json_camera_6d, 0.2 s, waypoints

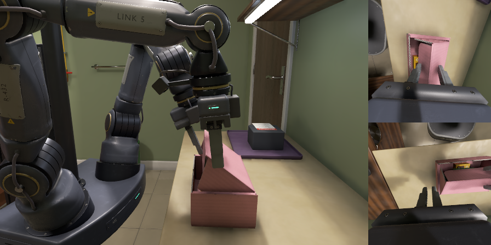R 61 67 448, 12 97 23, 7 -24 97, 11. L 64 58 624, 40 90 19, 91 -38 -15, 43. Base. Camera 341, -1 -97 -24
{"right": {"position": [0.061, 0.067, 0.448], "rotation": [-0.991, 0.096, 0.091, 0.065, -0.243, 0.968], "gripper": 0.011}, "left": {"position": [0.064, 0.058, 0.624], "rotation": [0.065, -0.237, 0.969, 0.914, -0.375, -0.154], "gripper": 0.043}, "base": [0.000, 0.000, 0.000]}

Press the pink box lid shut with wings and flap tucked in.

{"right": {"position": [0.067, 0.060, 0.450], "rotation": [-0.998, 0.003, 0.071, 0.068, -0.241, 0.968], "gripper": 0.011}, "left": {"position": [0.059, 0.070, 0.627], "rotation": [0.066, -0.236, 0.969, 0.863, -0.475, -0.174], "gripper": 0.042}, "base": [0.000, 0.000, 0.000]}
